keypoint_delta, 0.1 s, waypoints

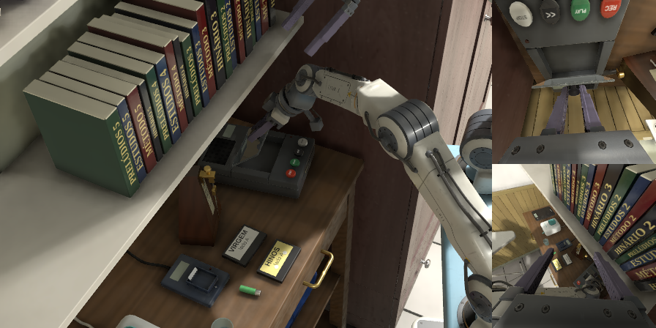R 42 752 1005, -69 64 -33, -43 0 91, 80. L -67 1134 1144, -58 79 19, -31 0 -95, 22. Camera 1257, -6 74 68, 100 8 0

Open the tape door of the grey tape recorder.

R500500500 L498497500502502506499501497
